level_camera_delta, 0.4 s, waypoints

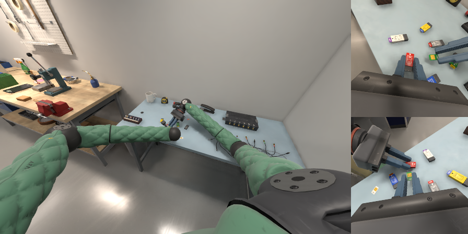R -37 636 683, -59 60 -55, -68 0 73, 14. L -86 663 630, -36 64 68, 88 -1 48, 21. Camera 682, 0 63 78, 100 0 0

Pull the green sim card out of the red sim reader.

R500500500500500500496 L500502501500500500480
